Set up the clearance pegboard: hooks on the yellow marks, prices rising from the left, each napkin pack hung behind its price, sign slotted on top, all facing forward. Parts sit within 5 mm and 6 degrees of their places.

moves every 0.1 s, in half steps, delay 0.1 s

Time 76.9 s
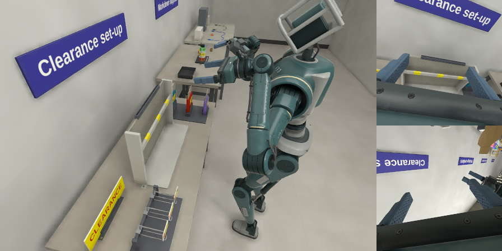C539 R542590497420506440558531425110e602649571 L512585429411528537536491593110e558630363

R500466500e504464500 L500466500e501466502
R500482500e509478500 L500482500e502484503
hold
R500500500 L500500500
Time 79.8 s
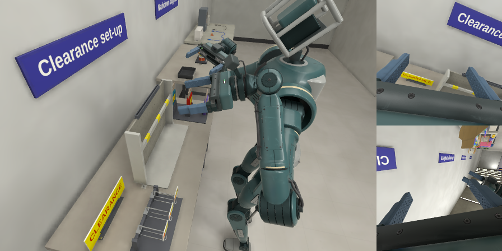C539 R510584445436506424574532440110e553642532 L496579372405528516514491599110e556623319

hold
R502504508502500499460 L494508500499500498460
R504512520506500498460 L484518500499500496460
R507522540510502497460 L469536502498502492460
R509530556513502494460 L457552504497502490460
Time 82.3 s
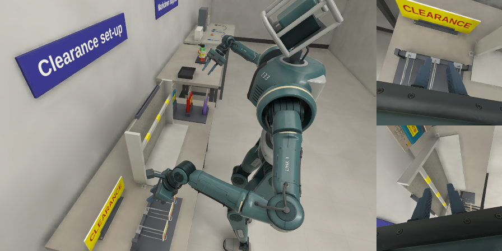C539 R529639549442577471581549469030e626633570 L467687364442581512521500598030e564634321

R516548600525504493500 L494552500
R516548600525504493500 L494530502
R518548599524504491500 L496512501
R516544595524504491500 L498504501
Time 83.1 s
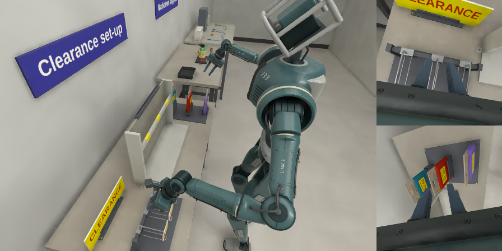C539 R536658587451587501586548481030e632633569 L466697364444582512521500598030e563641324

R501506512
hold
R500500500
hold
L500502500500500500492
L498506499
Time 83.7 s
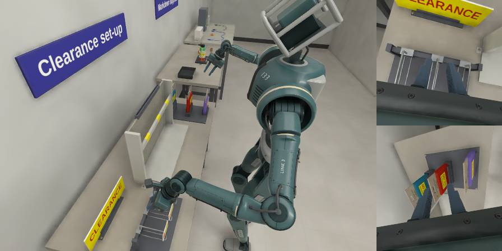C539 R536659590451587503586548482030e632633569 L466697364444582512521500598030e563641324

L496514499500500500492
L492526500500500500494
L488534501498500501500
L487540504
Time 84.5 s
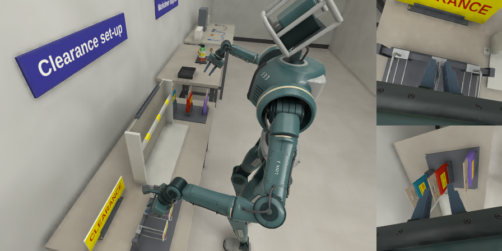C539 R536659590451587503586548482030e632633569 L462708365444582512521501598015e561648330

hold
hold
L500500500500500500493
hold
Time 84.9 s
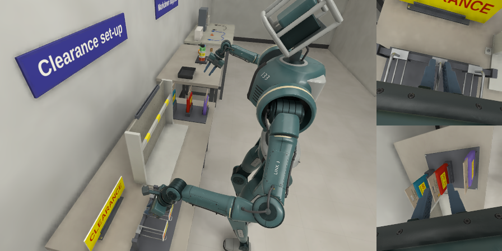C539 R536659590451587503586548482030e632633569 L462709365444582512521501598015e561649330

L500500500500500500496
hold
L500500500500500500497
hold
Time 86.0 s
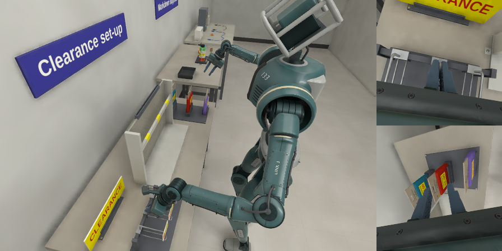C539 R536659590451587503586548482030e632633569 L462709365444582512521501598004e561649330

L500450500
L500440500
L500432500
L500418500
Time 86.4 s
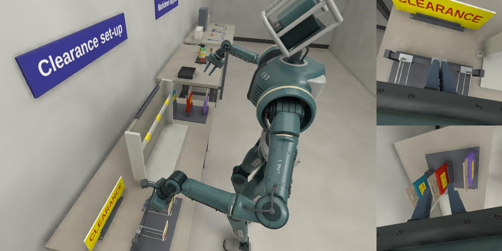C539 R536659590451587503586548482030e632633569 L461699365443582512521501598004e560644327

L501404502
L500406516
L499416534
L498438559
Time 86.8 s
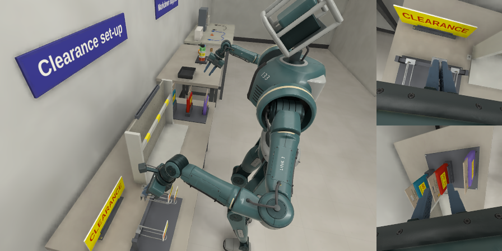C539 R536659590451587503586548482030e632633569 L462677367444582512521501598004e558635323

L500460581
L500478598
L500484604500500500500
L501488606
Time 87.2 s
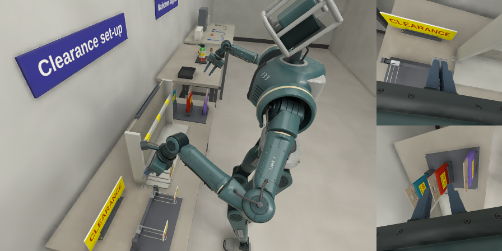C539 R536659590451587503586548482030e632633569 L462669385444582512521501598004e549640329

L501488606
L503488605
L507488606
L509488606
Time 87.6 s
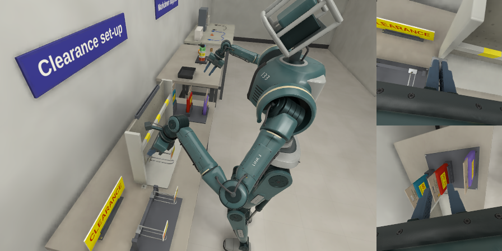C539 R536659590452587503586548482030e632633569 L462667408444582511521501598004e537649344

L510488603e451508576
L513488604e446486565
L515488604e443468557
L516488601500500500500e443458557
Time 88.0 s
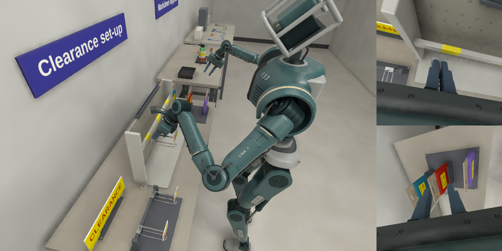C539 R536659590452587503586548482030e632633569 L465664431444582511521501598004e526650360

L519490603e445452563
L519490603e449450569
L518488601e452444574
L518488601e463450581
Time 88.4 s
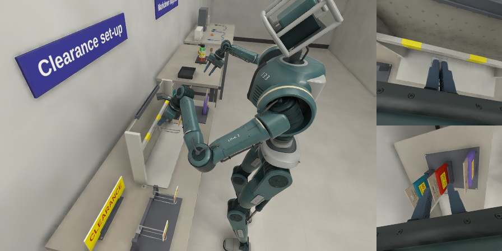C539 R536659590452587503586548482030e632633569 L468662453444582511521501598004e515641374

L518486601e473454587
L517488603e483460594
L517488603e489456594
L519488603e499462598
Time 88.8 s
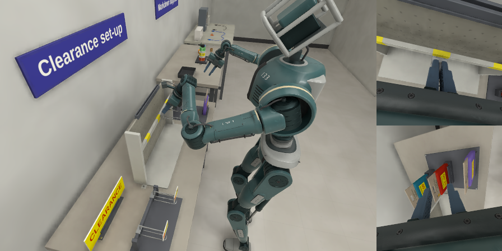C539 R536659590451587503586548482030e632633569 L472660475444582511521501598004e508630393

R500500500 L519486603501500502500
L519486603
L518488599
L514490587e527468582
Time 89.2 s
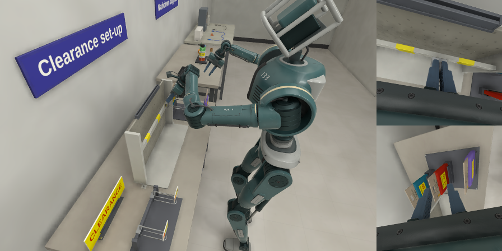C539 R536659590451587503586548482030e632633569 L476657497443582511520501598004e510624414

L512492571e525464568
L507492548
L504494528
L501498512
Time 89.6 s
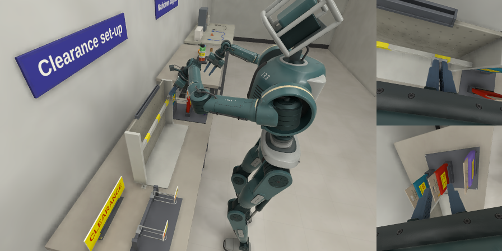C539 R536659590451587503586548482030e632632569 L478656511443582511521501598004e516618429

hold
L500500500
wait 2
L492502502
L485506506
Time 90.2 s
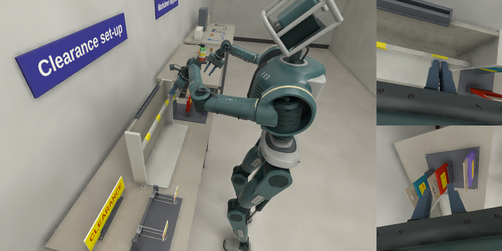C539 R536659590451587503586548482030e632632569 L478655512443582512521501598004e517617431

L478512510
L478518510501502498500
L487524506
L496528501
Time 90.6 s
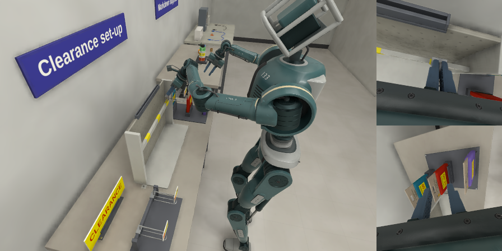C539 R536659590451587503586548482030e632632569 L474658514444582512521500598004e518617433

L500530500
L500528500e499498502
L500524500
L498518501
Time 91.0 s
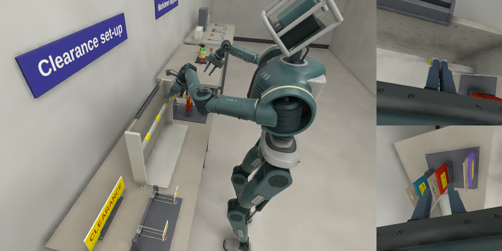C539 R536659590451587503586548482030e632633569 L474664514444582512522500598004e519619433

L500512500
hold
hold
hold
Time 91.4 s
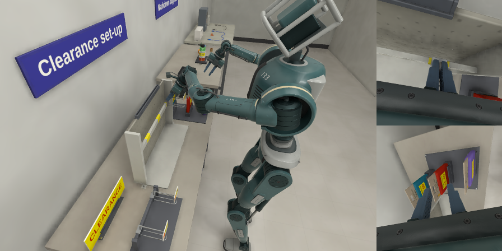C539 R536659590451587503586548482030e632633569 L474667514444582512522500598004e519619433

L499498498500500500526
hold
L500500500
hold
hold
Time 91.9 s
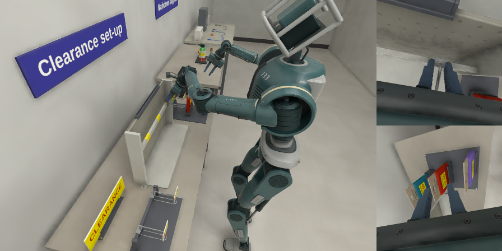C539 R536659590451587503586548482030e632633569 L474667514444582512522500598025e519619433

hold
L502494499
L504486499
L508470498
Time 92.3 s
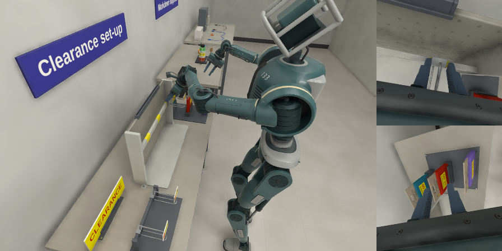C539 R536659590451587503586548482030e632633569 L474666514444582513522500598030e519619433

L515454494
L514454482
L507468465
L498486442
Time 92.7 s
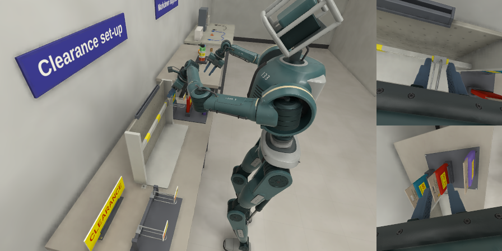C539 R536659590451587503586548482030e632633569 L476657511444582513522500598030e516616430

L492500419
L487508404
L485512396
L485512394
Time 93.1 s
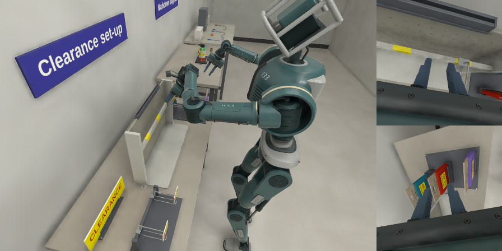C539 R536659590451587503586548482030e632633569 L475657493444582513522499598030e509617414

L484512392
L484512392
L484510392
L484510392
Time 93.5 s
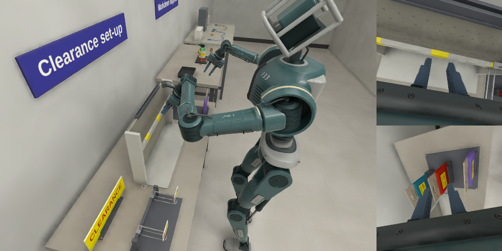C539 R536659590451587503586548482030e632633569 L472659473444582513522499598030e505620391

L485512394
L485512394
L485510394
L485510394
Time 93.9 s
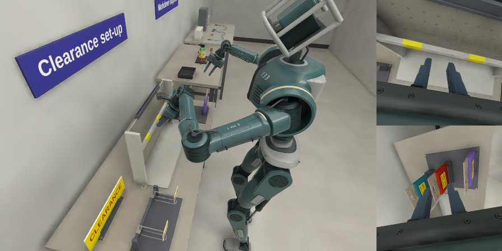C539 R536659590451587503586548482030e632633569 L468662447444582513522500598030e508621368

L485512394
L487516394e549486407
L489518393e553482414
L489520395e558484419
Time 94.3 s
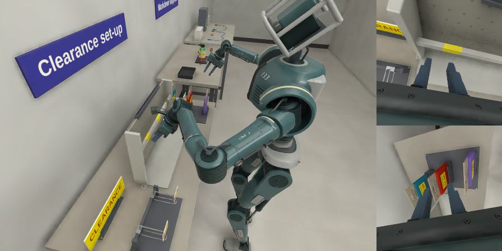C539 R536659590451587503586548482030e632633569 L465665424444582513522500598030e517619348

L492524396502500499500e561486429
L493528396e563482435
L493532396
L494534398
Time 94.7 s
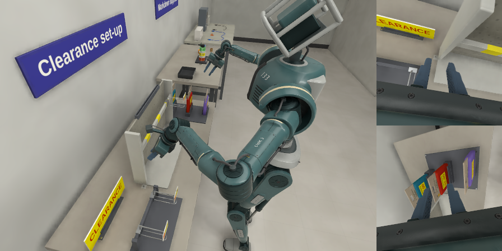C539 R536659590451587503586548482030e632633569 L463670401444582513522499598030e530615332

L496536397
L498536397
L498536399
L497536399500498500500
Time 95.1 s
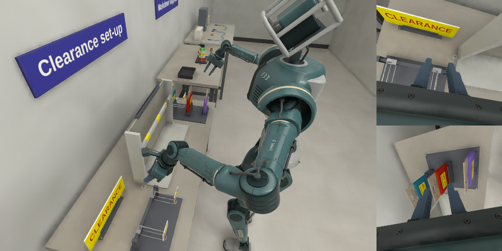C539 R536659590451587503586548482030e632633569 L462678379444582513522499598030e543612322

L496536397
L497538399
L500542402
L499548417
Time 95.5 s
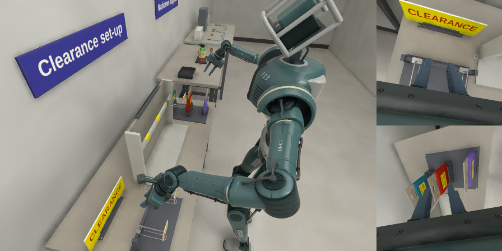C539 R536659590451587503586548482030e632633569 L461686358444582513521499598030e551608318

L502554439
L504550463
L504536484
L503522497
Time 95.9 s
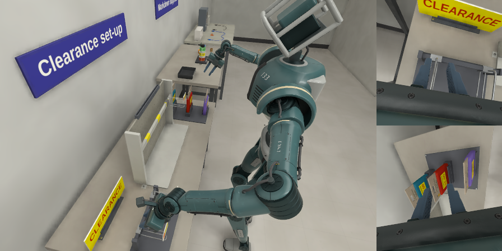C539 R536659590451587503586548482030e632633569 L462696346444582513521499598030e552609318

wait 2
L500498500
hold
L498502501500500500492
L496508501
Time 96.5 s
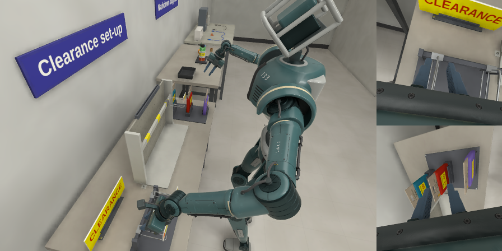C539 R536659590451587503586548482030e632633569 L462698346444582513521499598030e551610318

L492518500500500500492
L488530501500500500494
L484536500
L484536500498502501500
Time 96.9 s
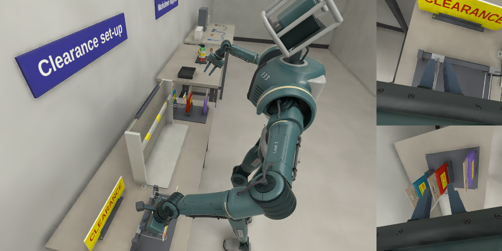C539 R536659590451587503586548482030e632633569 L460702346444582513521499598016e549612319

L485532500
L490522501e482510511
L494512502
hold
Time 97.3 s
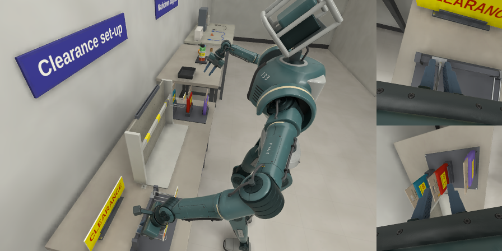C539 R536659590451587503586548482030e632633569 L458708346444582513522500598016e545617322

hold
hold
L499500498500500500493
hold
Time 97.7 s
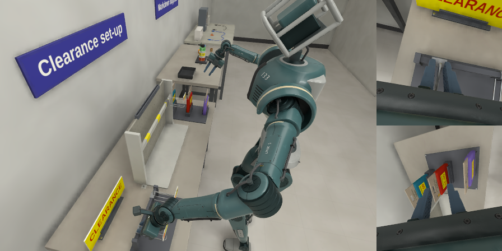C539 R536659590451587503586548482030e632633569 L457709346444582513522500598016e544617323

L500500500
L501500502500500500497
hold
L500500500500500500497
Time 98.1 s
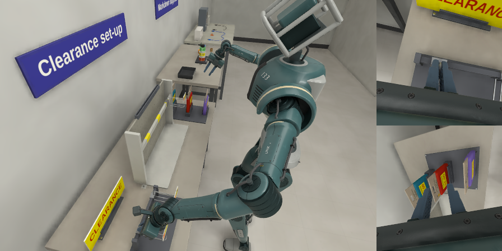C539 R536659590451587503586548482030e632633569 L457709346444582512522500598005e544617323

hold
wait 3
L500490500
L500478500
L500462500
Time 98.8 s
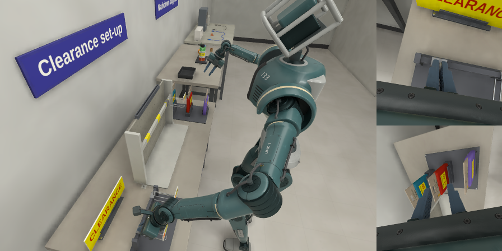C539 R536659590451587503586548482030e632633569 L457709346444582513522500598004e544616322

L500452500
L500440500
L500430500
L501414502
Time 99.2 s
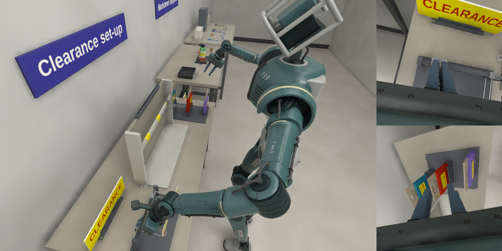C539 R536659590451587503586548482030e632633569 L457698346444582512522500598004e548612320

L501402504
L501404518
L500418537
L501442564
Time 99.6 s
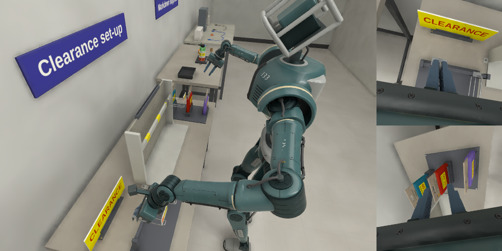C539 R536659590451587503586548482030e632633569 L457679348443582512522500598004e554606317

L504460586
L505476600
L507484604
L507486606
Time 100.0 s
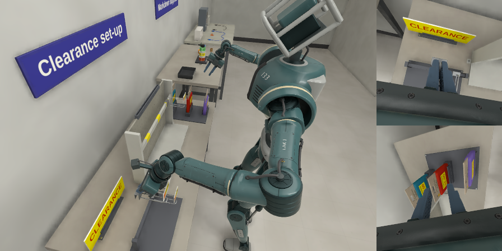C539 R536659590451587503586548482030e632633569 L458669365444582512522500598004e551607318

L507488606e444514530
L507486606e441514535
L505486605
L507488606
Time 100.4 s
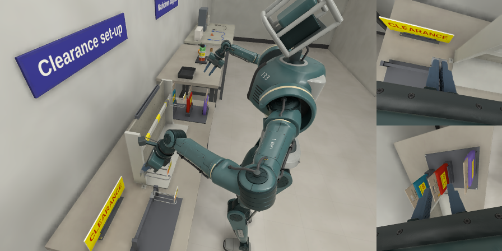C539 R536659590451587503586548482030e632633569 L460667385443582512522500598004e539610324

L509486606
L509486606
L509486606
L511486605
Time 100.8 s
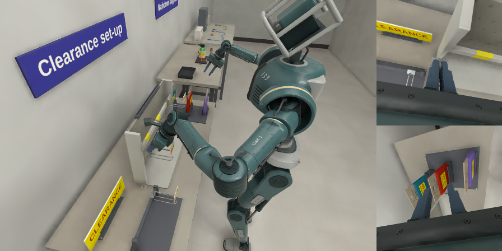C539 R536659590451587503586548482030e632633569 L462663410444582513522500598004e526615336

L513486604e445508578
L513486604e448504587
L513486604e453504592
L515486606e460502592
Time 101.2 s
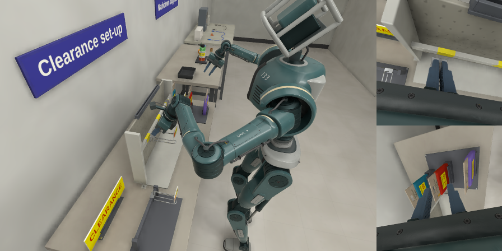C539 R536659590451587503586548482030e632633569 L464660433444582513522500598004e514618353

L515486604501500502500
L515486604
L514488602
L513488590
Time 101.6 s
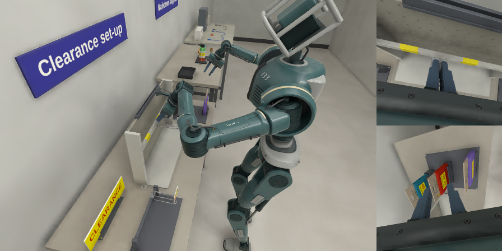C539 R536659590452587503586548482030e632633569 L467658456443581513521500598004e506618374

L510490572
L507492548500502500500
L504496530
L502498514
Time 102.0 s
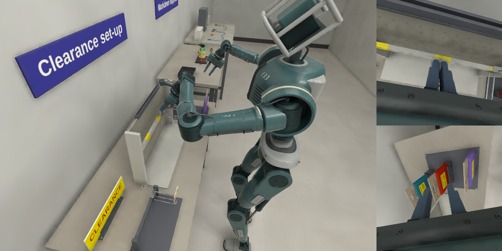C539 R536659590451587503586548482030e632633569 L469655471443581513522500598004e505618390

hold
hold
L492502502
L485506504500498500500
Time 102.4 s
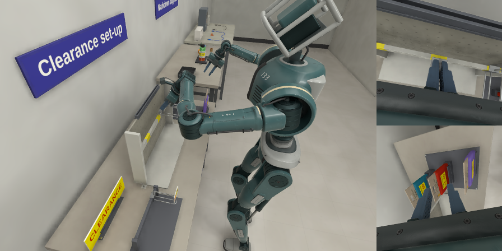C539 R536659590451587503586548482030e632633569 L470655473443581513522500597004e505618391

L479514506
L477518507
L487524504
L497528503
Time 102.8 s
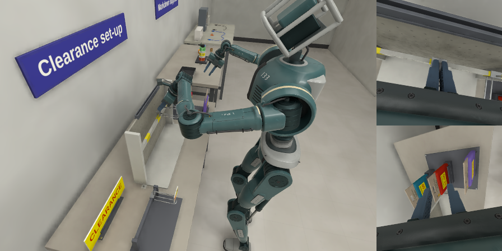C539 R536659590451587503586548482030e632633569 L465658474443582512521500598004e505618393

L501528502
L500526500
L499524498
L499520498
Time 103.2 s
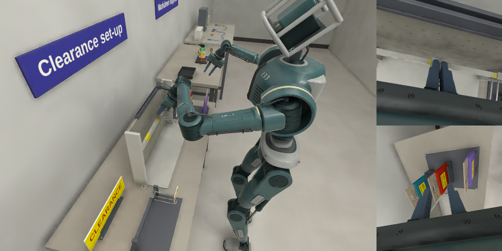C539 R536659590451587503586548482030e632633569 L465664475443581512521500598004e505621393

L500512500
hold
hold
L498500501
hold
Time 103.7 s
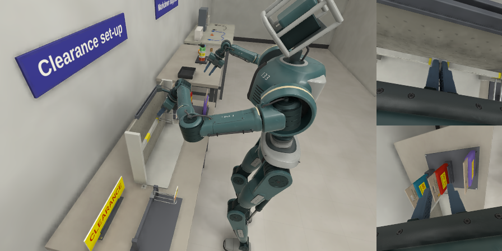C539 R536659590451587503586548482030e632633569 L465666475443582513521500598004e506622393

hold
hold
L500498500500500500526
hold
hold
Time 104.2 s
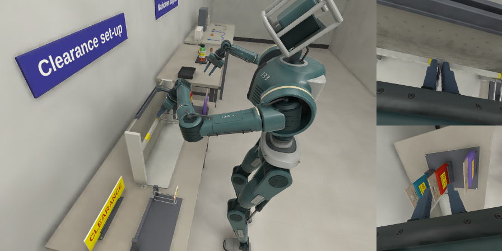C539 R536659590451587503586548482030e632633569 L465666475444582512521500598015e506622393

L500502500
hold
L502496499
L508486498
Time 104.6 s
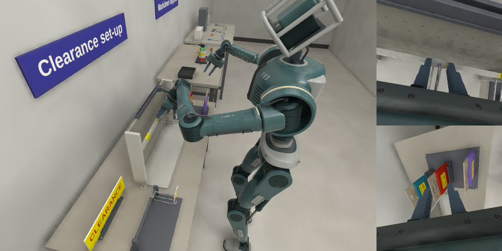C539 R536659590451587503586548482030e632633569 L465666475444582512521500598030e506622393

L512468497
L517454493
L513458480
L506474463
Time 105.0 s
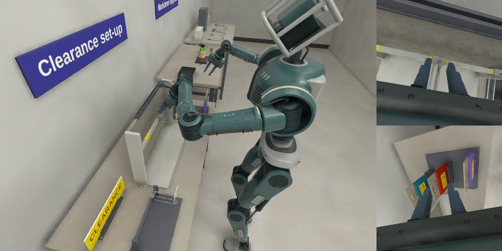C539 R536659590451587503586548482030e632633569 L468658474444582513522500598030e505620392

L499494438
L493508417
L491516403
L490516399
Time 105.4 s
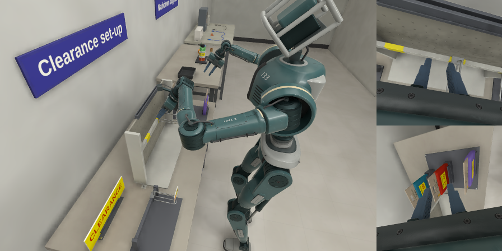C539 R536659590451587503586548482030e632633569 L467658459443581513522500598030e505619380

L491516394
L491518394
L492522396
L494526398e547490410
